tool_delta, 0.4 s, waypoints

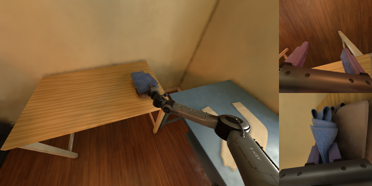R 89 574 556, -19 27 94, 5 96 -27, 19. L -581 477 -57, 0 100 0, -97 0 23, 84. Base. Head -12 50. Camera 1450, 0 77 64, 100 0 0

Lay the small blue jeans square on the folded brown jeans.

R500504493500503500495 L500500500500500501500 B500500500
